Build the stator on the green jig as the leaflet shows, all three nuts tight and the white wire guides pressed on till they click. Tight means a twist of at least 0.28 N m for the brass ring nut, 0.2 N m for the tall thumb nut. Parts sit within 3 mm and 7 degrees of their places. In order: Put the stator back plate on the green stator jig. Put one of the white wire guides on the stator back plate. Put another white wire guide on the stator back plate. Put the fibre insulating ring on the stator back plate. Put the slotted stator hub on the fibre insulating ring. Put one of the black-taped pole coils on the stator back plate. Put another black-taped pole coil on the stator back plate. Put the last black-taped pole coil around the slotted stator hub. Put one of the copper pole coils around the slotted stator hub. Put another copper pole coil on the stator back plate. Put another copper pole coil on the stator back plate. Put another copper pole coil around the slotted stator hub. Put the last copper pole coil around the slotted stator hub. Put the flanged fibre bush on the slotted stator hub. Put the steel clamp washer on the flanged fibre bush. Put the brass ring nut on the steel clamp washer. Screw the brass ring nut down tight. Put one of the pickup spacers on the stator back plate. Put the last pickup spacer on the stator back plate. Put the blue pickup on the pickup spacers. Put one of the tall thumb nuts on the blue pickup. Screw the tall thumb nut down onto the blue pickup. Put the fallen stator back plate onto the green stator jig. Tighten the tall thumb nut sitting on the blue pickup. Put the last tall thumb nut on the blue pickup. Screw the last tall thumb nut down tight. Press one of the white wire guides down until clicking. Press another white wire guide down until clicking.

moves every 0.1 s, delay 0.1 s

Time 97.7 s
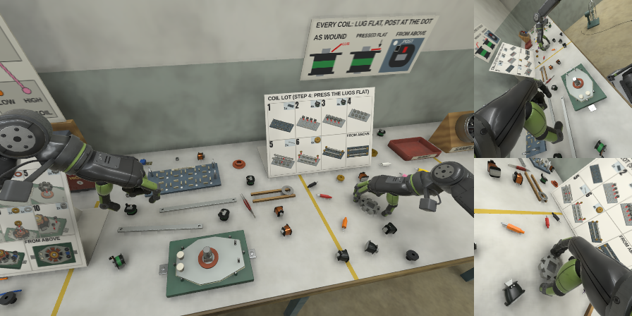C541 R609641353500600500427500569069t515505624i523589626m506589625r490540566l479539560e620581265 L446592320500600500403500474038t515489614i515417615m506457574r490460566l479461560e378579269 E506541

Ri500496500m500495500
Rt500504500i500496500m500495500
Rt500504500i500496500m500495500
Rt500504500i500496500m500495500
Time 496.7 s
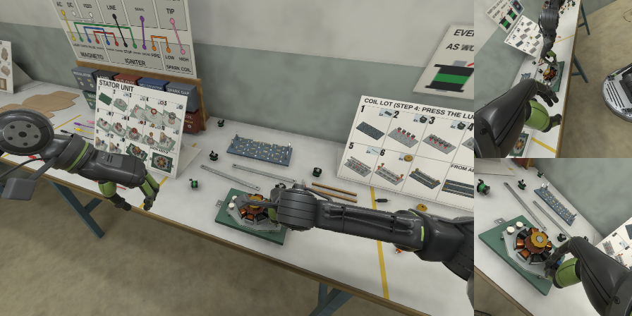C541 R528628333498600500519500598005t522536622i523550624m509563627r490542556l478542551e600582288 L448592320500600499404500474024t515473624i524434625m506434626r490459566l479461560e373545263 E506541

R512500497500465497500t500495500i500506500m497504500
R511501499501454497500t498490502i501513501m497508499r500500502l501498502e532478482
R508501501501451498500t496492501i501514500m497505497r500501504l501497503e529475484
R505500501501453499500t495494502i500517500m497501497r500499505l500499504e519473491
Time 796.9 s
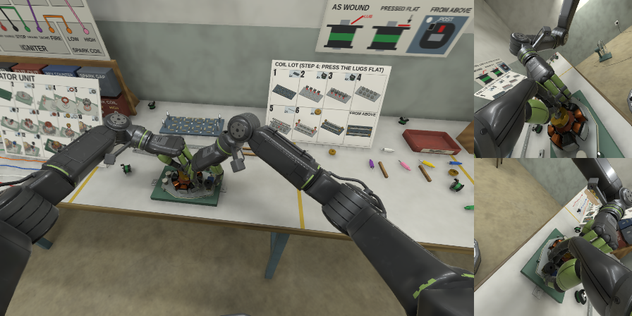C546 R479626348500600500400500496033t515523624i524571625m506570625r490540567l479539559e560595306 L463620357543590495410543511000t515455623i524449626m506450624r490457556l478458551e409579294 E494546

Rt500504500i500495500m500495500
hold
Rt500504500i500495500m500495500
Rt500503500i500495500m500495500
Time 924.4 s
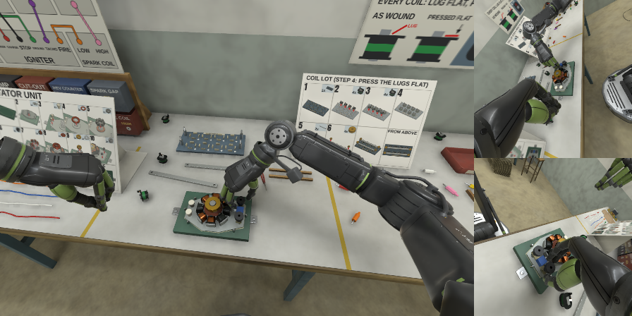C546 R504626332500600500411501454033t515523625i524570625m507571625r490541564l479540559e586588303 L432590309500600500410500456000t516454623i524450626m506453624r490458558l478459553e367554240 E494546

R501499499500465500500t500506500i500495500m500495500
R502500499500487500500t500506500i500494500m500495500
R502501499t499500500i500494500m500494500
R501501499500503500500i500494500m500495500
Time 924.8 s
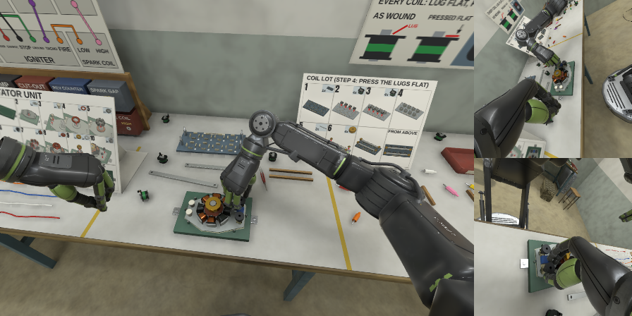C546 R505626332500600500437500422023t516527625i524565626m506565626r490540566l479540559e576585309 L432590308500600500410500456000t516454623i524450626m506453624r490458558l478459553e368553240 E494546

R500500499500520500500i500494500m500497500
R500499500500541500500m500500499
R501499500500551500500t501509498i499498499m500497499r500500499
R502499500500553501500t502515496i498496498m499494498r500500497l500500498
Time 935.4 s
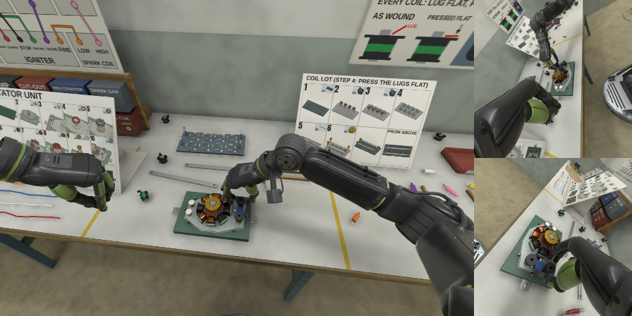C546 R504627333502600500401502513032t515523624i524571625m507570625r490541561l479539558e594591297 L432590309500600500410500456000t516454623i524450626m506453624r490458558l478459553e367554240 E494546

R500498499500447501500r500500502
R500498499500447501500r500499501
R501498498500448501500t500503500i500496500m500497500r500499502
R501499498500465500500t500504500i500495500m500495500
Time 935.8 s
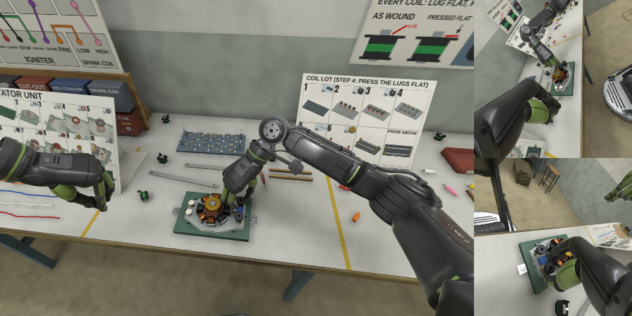C546 R504626332500600500422500437031t515524624i524570625m507570625r490541565l478539560e582587305 L432590309500600500410500456000t516454623i524450626m506453624r490458558l478459553e367554240 E494546

R501500499500487500500t500504500i500495500m500495500r500500501
R502501499t500499500i500494500m500495500
R502500499500503500500i500495500m500495500
R501500500500520500500i500494500m500495500
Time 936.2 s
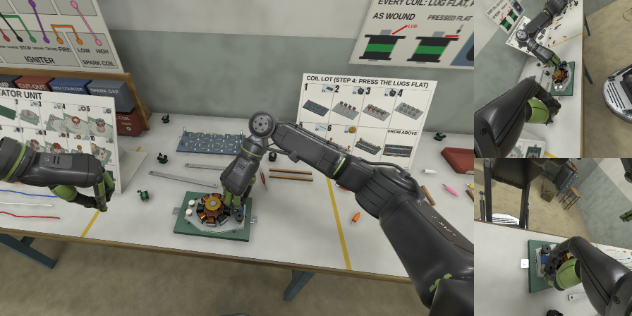C546 R504627332500600500437500422023t515525624i524563626m507564625r490540566l478539560e576585309 L432590309500600500410500456000t516454623i524450626m506453624r490458558l478459553e367554240 E494546

R500499500500541500500i500494500m499500500
R501499500500552500500t500502499i500498499m500499499
R501498501500554501500t501509498i499497498m500496498r500500498l501500499
R501498501500553501500t501514497i498495497m500492497r500500497l501500497
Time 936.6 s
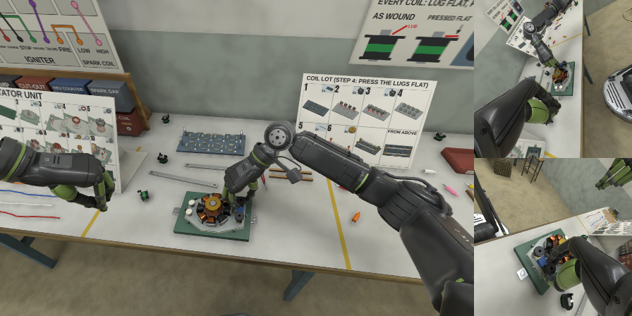C546 R504627332501600500404501473021t515526624i524560626m506563625r490540566l478539560e586589303 L432590309500600500410500456000t516454623i524450626m506453624r490458558l478459553e367554240 E494546

R500498501500552501500t501515497i498493498m499491497r500500497e515518478
R500498501501551501500t501513497i498492498r500500497l501500497
R501498501501551501500r500500497
R501499501500552501500r500500497l500500498
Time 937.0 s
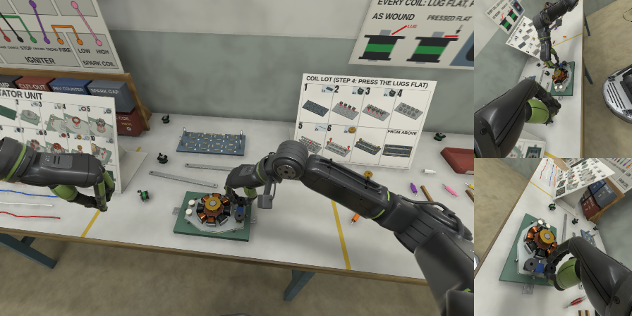C546 R504627332501600500413501549018t516528624i524559625m506562626r490540562l479539556e593595294 L432591309500600500410500456000t516454623i524450626m506453624r490458558l478459553e367554240 E494546

R502499501500552500500m500491496r500500497l500500498
R502499501500553500500
R502500501500553500500t500512497m500492497r500500498l500500498e457518505
R502499500500539500500t499506499i500497499m500496499r500500499l500500499
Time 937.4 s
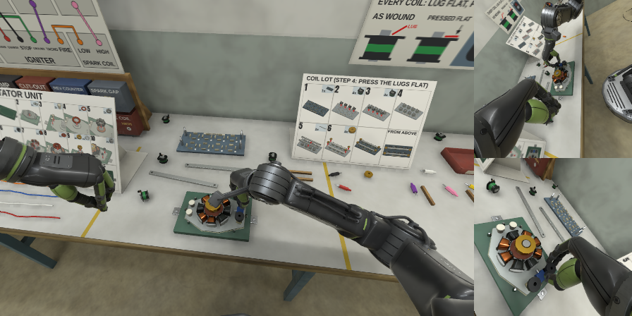C546 R504627333499600499475501597018t516528624i523559625m506562625r491540559l479539554e583605292 L432591309500600500410500456000t516454623i524450626m506453624r490458558l478459553e368554240 E494546

R501498500t499500500i500501500m500501500r500500501l500500501
R501498499500487499500t500498500i500503500m500503500
R501498499501462499500t501496500i500505500m500504500
R501498499501450500500t500494500i500511500m500507500r500500502l500500502
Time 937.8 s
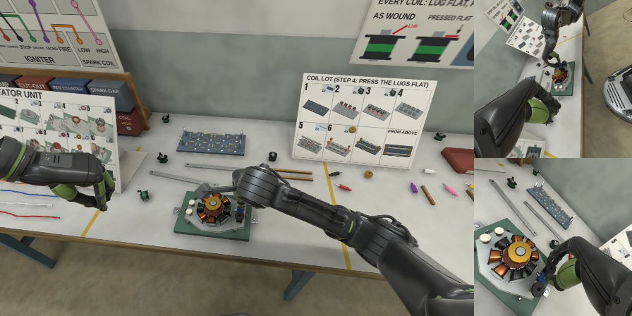C546 R504626333500600499481501598022t516526624i524561625m506564626r491540560l479539554e577606293 L432590309500600500410500456000t516454623i524450626m506453624r490458558l478459553e368554240 E494546

R501498498500447500500t499494500i500508500l500500503
R501498498500447500500t499500500r500500502
R500497499500447501500r500500502
R500497499500449502500r500500502l500500502e511474512
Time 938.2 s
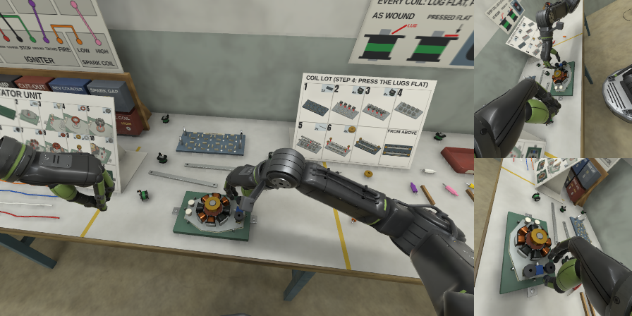C546 R504627333502600500417502556034t515521624i524570625m506571626r491540562l478539557e592597294 L432590309500600500410500456000t516454623i524450626m506453624r490458558l478459553e367554240 E494546

R501498499500450502500r500500502
R501498499500451501500r500500502
R501499499500449501500l501500501
R501499499500447501500r499500502
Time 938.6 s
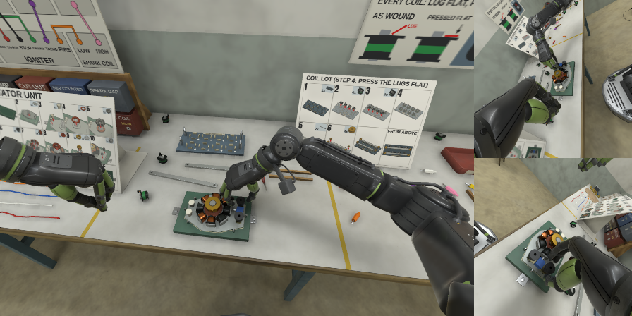C546 R504626332501600500401501483033t515523624i524570625m506571626r491540565l478539559e591589300 L432590309500600500410500456000t516454623i524450626m506453624r490458558l478459553e367554240 E494546

R501499498500447501500
R500499498500455500500t500505500i500495500m500494500e466485520
R501500499500476500500
Rt500505500i500495500m500494499
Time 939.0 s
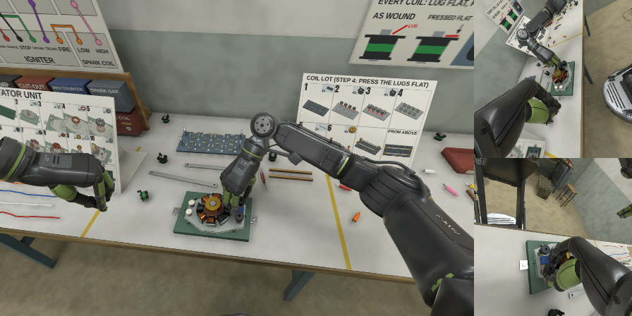C546 R504626332500600500436500423028t515525624i524568626m506568626r490540566l479539559e578584309 L432590309500600500410500456000t516454623i524450626m506453624r490458558l478459553e368554240 E494546

R502500499500501500500t500499500i500494500m500494500
R501500499500511500500i500495500m500494500
R500500499500531500500i500494500m500498500
R501499500500547500500i500494500m500501499
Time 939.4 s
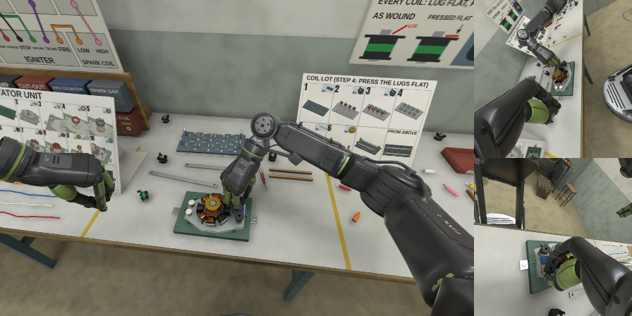C546 R504627332500600500428500431022t515524625i524561626m506561626r490540566l479539559e578584309 L432590309500600500410500456000t516454623i524450626m506453624r490458558l478459553e368554240 E494546

R501498501500553500500t501504499i500499499m500497499
R501498501500553501500t501510498i499497498m500493498r500501498l500500499
R501499501501551501500t501515496i498494497m500490497r500500497l500500497
R501499501501549501500t501516496i498492497m499490496e514511484
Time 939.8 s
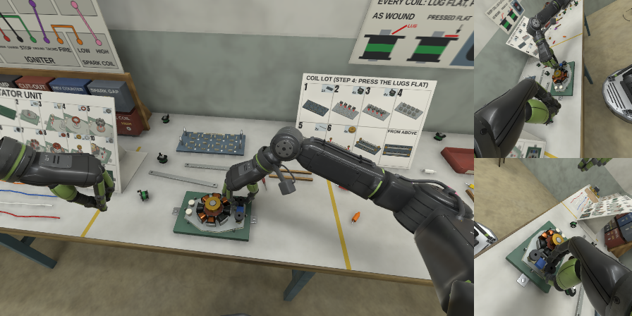C546 R504627332501600499400501502019t515527624i524560625m507562626r490540565l479539559e592587301 L432590309500600500410500456000t516454623i524450626m506453624r490458558l478459553e367554240 E494546

R501498501500549501500r500500497l501500497
R501498501500549501500m499490496r500500497
R501499501500550501500t501514497r500500497l501501498
R501499501500553500500r500501497l500500498
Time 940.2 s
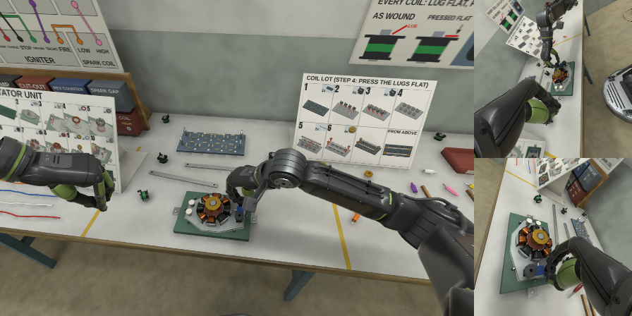C546 R504627333500600499428501569017t515528624i524559625m506562626r490540561l479540555e595593295 L432590309500600500410500456000t516454623i524450626m506453624r490458558l478459553e367554240 E494546

R502499501500553500500
R502499500500551500500t500514496i499493498r500501497l500500498
R502499499500534500500
hold
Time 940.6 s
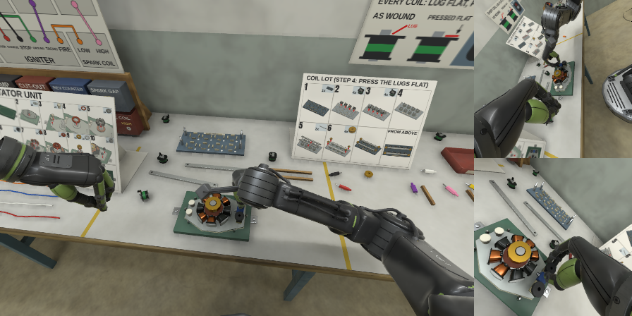C546 R504627333499600500496500600017t515528624i524558625m506562626r490541558l478540553e579603295 L432590309500600500410500456000t516454623i524450626m506453624r490458558l478459553e368554240 E494546

Ri498494498m500489495r500501499l500501499
R502499499500500499500
hold
Ri499494498r500501499l500501499
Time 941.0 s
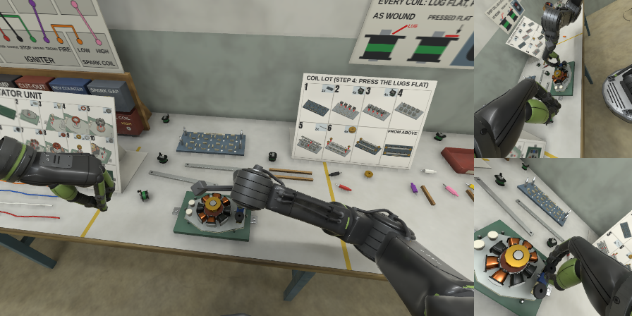C546 R504627333500600500501500600018t515527624i524559625m506561626r490541557l478541552e576604295 L432590309500600500410500456000t516454623i524450626m506453624r490458558l478459553e368554240 E494546

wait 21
Rt499514496i499495499r499501500
hold
hold
hold
hold
hold
hold
hold
hold
hold
hold
hold
hold
hold
hold
hold
hold
hold
hold
hold
Ri499496498m499488494
hold
hold
hold
hold
hold
hold
hold
hold
hold
R501498499500498500500t499512496i499497499m500490495
R501497499500493500500t499505499i500499500m500496499
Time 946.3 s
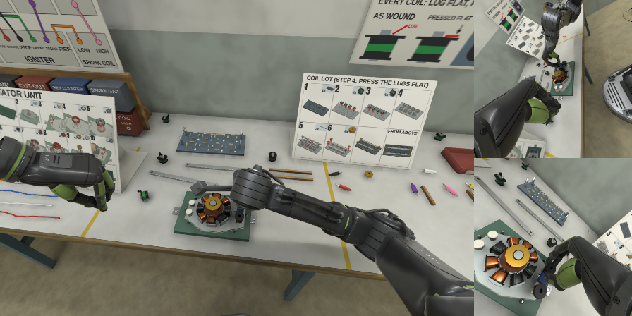C546 R504627333500600500501500600018t515527624i524559625m506561626r490543556l478542551e576604296 L432590309500600500410500456000t516454623i524450626m506453624r490458558l478459553e368554240 E494546

R501497499500474500500t500499500i500501500m500501500
R501497499500456500500t500497500i500503500m500503500e540480499
R501498499501448500500t500496500i500504500m500504500
R500498498501447501500t500494500i500510500m500508500r500498503l501499503
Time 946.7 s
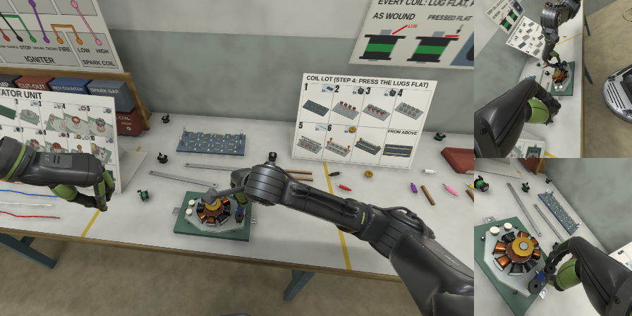C546 R504627333501600499465501594022t515525624i524561625m506563626r490543556l478542551e585600295 L432590309500600500410500456000t516454623i524450626m506453624r490458558l478459553e368554240 E494546

R500498499500448501500t500498500r501497504l500499503
R500498499500450501500t500501500i500505500m500504499r500500505l501498506e514474509
R501498499500452501500r500500503l500499503
R501498499500454501500l500500503
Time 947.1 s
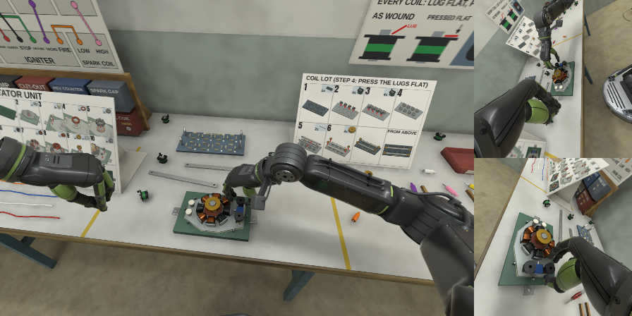C546 R504627333501600500409501541034t515522624i524570625m506571626r490541560l478540555e595589297 L432590309500600500410500456000t516454623i524450626m506453624r490458558l478459553e367554240 E494546

R501498499500452501500i499500500r500500502l500500502
R501499499500449501500r500500502
R501499499500448500500r500500502l501500501
R501499499500447500500r500500502l501500501
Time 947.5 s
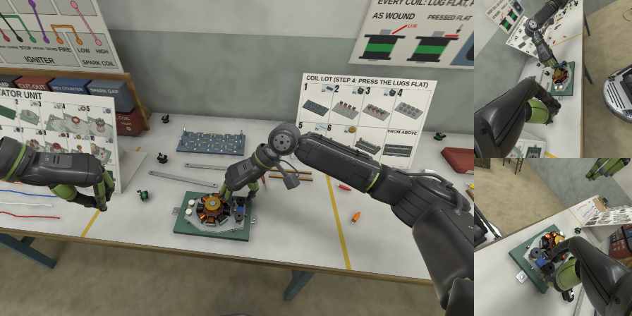C546 R504626332501600500405501469032t515523624i524570625m506571625r490541563l478540558e589584304 L432590309500600500410500456000t516454623i524450626m506453624r490458558l478459553e367554240 E494546

R501499499500459500500t500505500i500495500m500496500r500499503l501499501
R501500499500481500500r500499502l500499501
R502501499t500504500i500495500m500496500
R502500499501501500500t500499500i500495500m500496500
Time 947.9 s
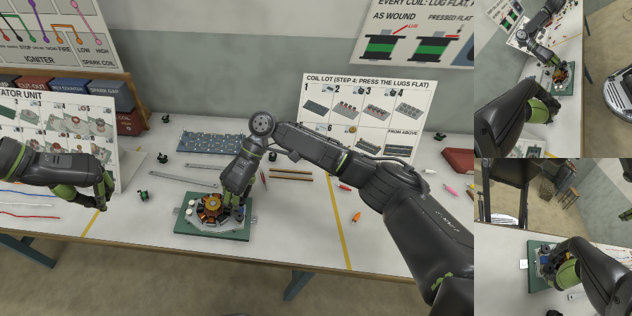C546 R504626332500600499437500422026t515526624i523567625m506568625r490540566l479539559e577582310 L432590308500600500410500456000t516454623i524450626m506453624r490458558l478459553e368553240 E494546

R501500499501514500500i500495500m500496500
R500499500500535500500i500495500m500496500
R501499500500549500500i500499500m500495500
R501499500500553501500m500495500e538503480
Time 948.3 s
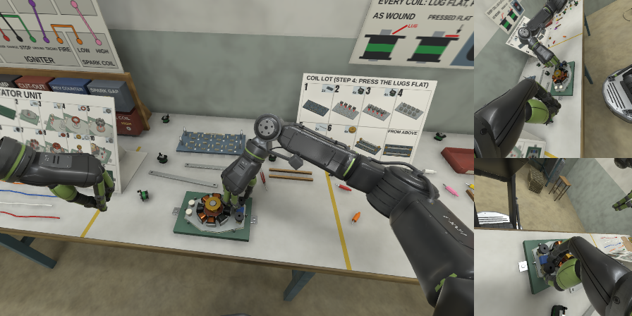C546 R504627332501600500419501441023t515525624i524562626m506563625r490540566l478539559e583584307 L432590309500600500410500456000t516454623i524450626m506453624r490458558l478459553e368553240 E494546

R501498500500551501500t500505499i500496499m500499499
R501498500500548501500t500511498i499493498m500497498r500500498l501501498e520509483
R500499500500547501500t501516496i499491497m500493496r500500497
R500499501500547501500i498491497r500500497l501500497
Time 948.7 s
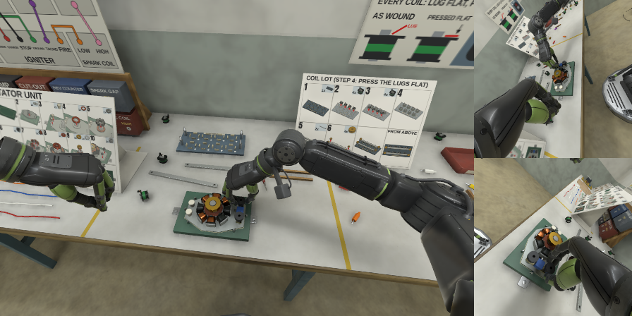C546 R504627332501600500401501514020t515527624i524560626m506563625r490540566l479539559e595586299 L432590309500600500410500456000t516454623i524450626m506453624r490458558l478459553e367554240 E494546

R501499501500547501500t502516496m499491497r500500497l501500498
R501499501500550501500r500500497l500500498
R501499501500552500500t502515496r500500497l500500498
R501499501500553500500r500500497l500500498
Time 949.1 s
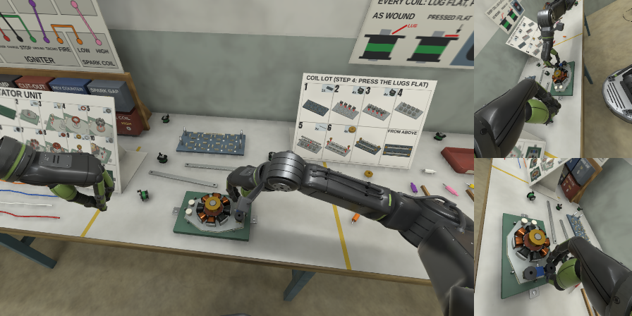C546 R504627333500600499436501576018t515528624i524559625m506562625r490540562l479540556e593593296 L432590309500600500410500456000t516454623i524450626m506453624r490458558l478459553e367554240 E494546

R501499500500551500500t501512497i499493498m500494497
R501499500500532500500t500505499i500498499m500498499r500500501l501500500
R501498500500508499500t500499500i500501500m500501500l500500501
R501498499500480499500t501497500i500504500m500503500
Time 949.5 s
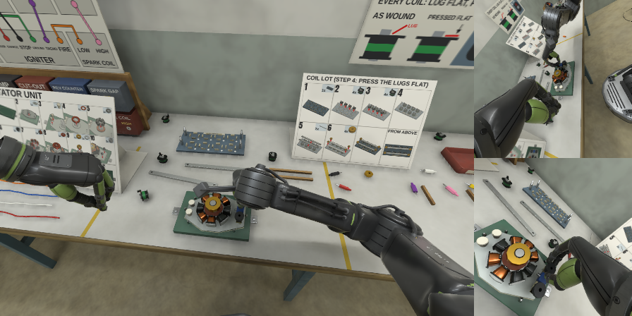C546 R504626333499600500497500600018t514527624i524559625m506562625r490540559l479540554e578602297 L432590309500600500410500456000t516454623i524450626m506453624r490458558l478459553e368554240 E494546

R501498499501457499500t501496500i500505500m500505500l500500501
R501498499501448499500t500495500i500510500m500508500r500500502l500500502
R501498498500446500500t500497500m500505500r500501503
R500499498500449501500t500501500r500501503l500500502e526472503
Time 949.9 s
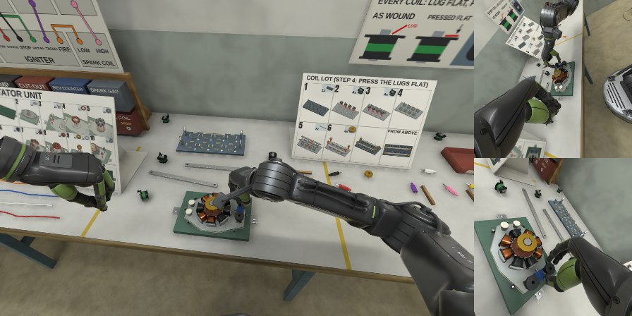C546 R504626333501600500449500586029t515522624i524566625m506568625r490540561l479540556e589596296 L432590309500600500410500456000t516454623i524450626m506453624r490458558l478459553e367554240 E494546

R500499499500452501500i500501500r500500502l500500502
R501498499500453501500r500500502
R502498499500454501500r500500502l500500502
R502499499500453500500
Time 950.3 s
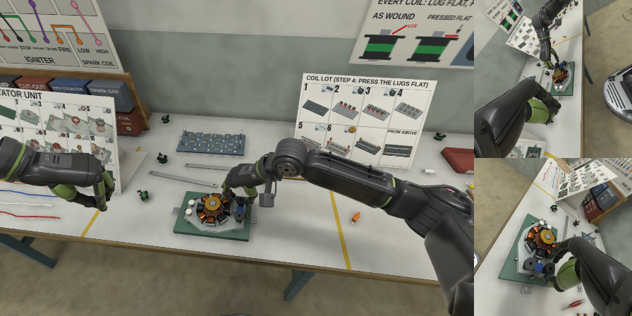C546 R504627332501600500404501528032t515523624i524570625m506570625r490540565l478539558e596586299 L432590309500600500410500456000t516454623i524450626m506453624r490458558l478459553e367554240 E494546

R501499499500450500500l501500501
R501499499500447500500
R501499499500447500500
R501499498500455500500t500505500i500495500m501495500
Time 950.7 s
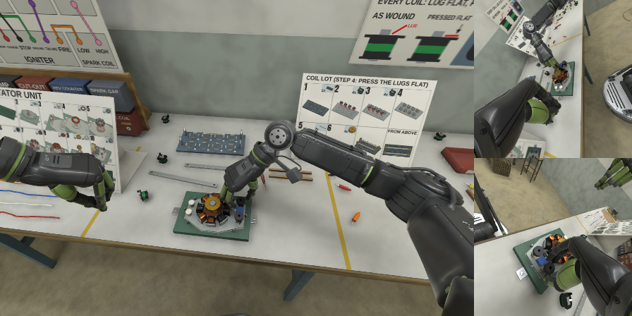C546 R504626332501600500411501454032t515523624i524570625m506570625r490540566l479539560e586583306 L432590309500600500410500456000t516454623i524450626m506453624r490458558l478459553e367554240 E494546

R501500499500476500500
Rt500505500i500495500m500495500
R502500499t500499500i500495500m500495500
R501500499500510500500i500495500m500495500
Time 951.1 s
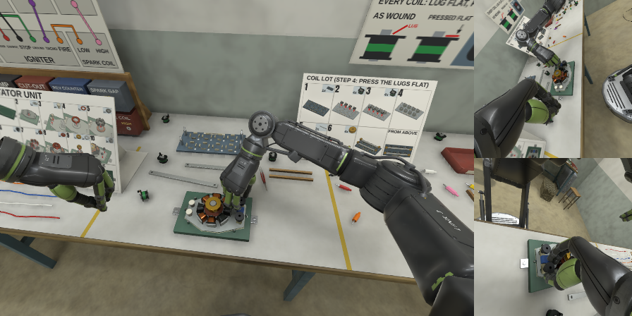C546 R505627332500600500437500422024t515527625i524565625m507565625r490540566l479540560e577581310 L432590308500600500410500456000t516454623i524450626m506453624r490458558l478459553e368553240 E494546

R500500499500531500500i500495500m500494500e525503490
R501499500500547500500i500495500m500499500
R501499500500552501500t500507499i499498500m500498499
R501499501500551501500t501513497i499496498m499495497r500500497l500500498
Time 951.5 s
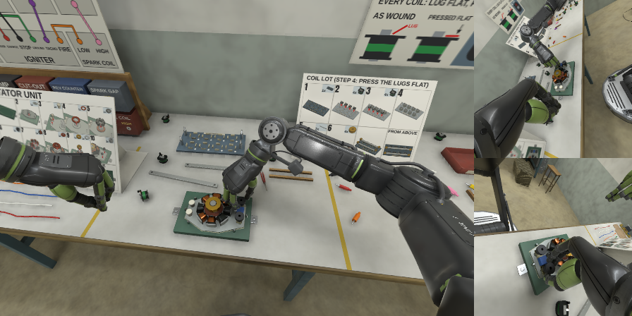C546 R504627332501600500411501454022t515524625i524560626m507561626r490540566l479540560e586583306 L432590309500600500410500456000t516454623i524450626m506453624r490458558l478459553e368554240 E494546

R501499501500549501500t502518496i498494497m499491496
R501499500500547501500t502515496i498493497r500500497l500500497e515509485
R500498500500546501500r500500497
R500498501500546501500t501514496l501501498
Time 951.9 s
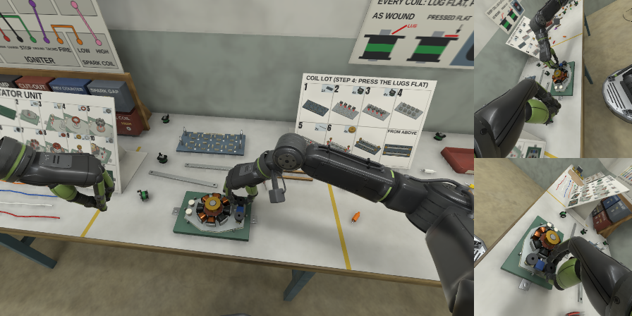C546 R504627332501600500404501527018t515528624i524560625m506562626r490540563l479540557e596585299 L432590309500600500410500456000t516454623i524450626m506453624r490458558l478459553e367554240 E494546

R501499501500548501500r500500497l501501498
R501499500500551500500
R501499500500553500500r500500497l500500498
R501499500500553500500
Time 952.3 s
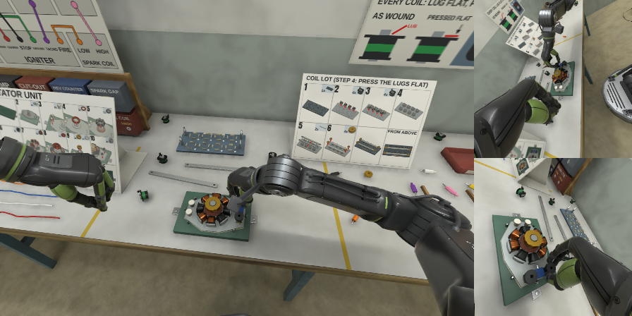C546 R504627333500600499447501585018t515528624i523560625m506562626r491540560l479541555e591594297 L432590309500600500410500456000t516454623i524450626m506453624r490458558l478459553e367554240 E494546

R501499500500540500500r499501498l500500498
R501499499500518499500
R501499499500504499500
Rr500501499l500501499
